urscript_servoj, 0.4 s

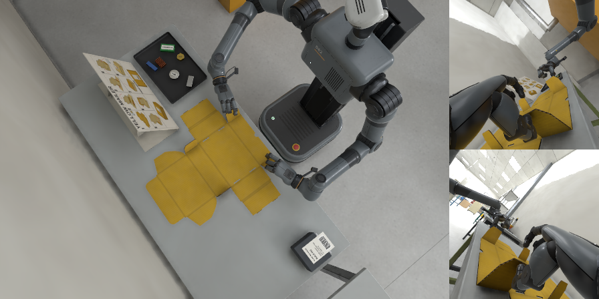R joints -1 57 -14 114 133 -43 -81, 477 -136 82, 25 67 -69, 25 65 72, 23, tips 20 20 106, 27 76 109, 6 44 75, -13 40 67. L joints -6 19 7 116 96 -73 -66, 478 140 81, 26 -67 -70, -24 65 -72, 23, tips 21 -20 106, 27 -76 109, 6 -44 74, -13 -40 66. Torso joints 613. Base. Camera 792 248 1511, -13 -18 -97, -81 58 0
servoj([-0.0138, 1.0028, -0.2454, 1.9831, 2.3256, -0.7452, -1.4076]) # right
rq_move(193) # right
set_thumb([0.020, 0.020, 0.106]) # right
set_index([0.027, 0.076, 0.109]) # right
set_middle([0.006, 0.044, 0.075]) # right
set_ring([-0.013, 0.040, 0.067]) # right
servoj([-0.1048, 0.3298, 0.1206, 2.0209, 1.6756, -1.2674, -1.1527]) # left
rq_move(193) # left
set_thumb([0.021, -0.020, 0.106]) # left
set_index([0.027, -0.076, 0.109]) # left
set_middle([0.006, -0.044, 0.074]) # left
set_ring([-0.013, -0.040, 0.066]) # left
set_torso([0.613])
set_base([0.000, 0.000, 0.0000])

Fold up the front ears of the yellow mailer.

servoj([-0.0049, 1.0264, -0.3297, 2.1070, 2.2341, -0.5036, -1.3113]) # right
rq_move(182) # right
set_thumb([0.019, 0.015, 0.108]) # right
set_index([0.026, 0.076, 0.109]) # right
set_ring([-0.013, 0.040, 0.066]) # right
servoj([-0.1633, 0.2653, 0.0353, 2.1296, 1.5311, -1.1209, -1.0840]) # left
rq_move(182) # left
set_thumb([0.020, -0.016, 0.108]) # left
set_index([0.026, -0.076, 0.109]) # left
set_middle([0.006, -0.044, 0.075]) # left
set_torso([0.612])
set_base([0.000, 0.000, -0.0003])
